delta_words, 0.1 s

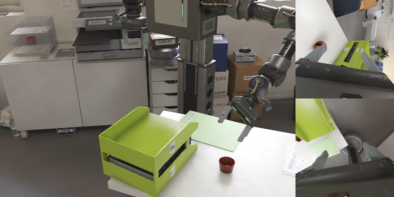R -74 419 1335, 0 100 0, -74 0 67, 110. L 288 660 983, -61 55 -58, -67 -74 0, 110. Camera 845, -2 46 89, 100 4 0

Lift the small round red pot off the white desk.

R right 0 L right 5 down 33 away 5 tipnear 11 cw 4 tipright 9
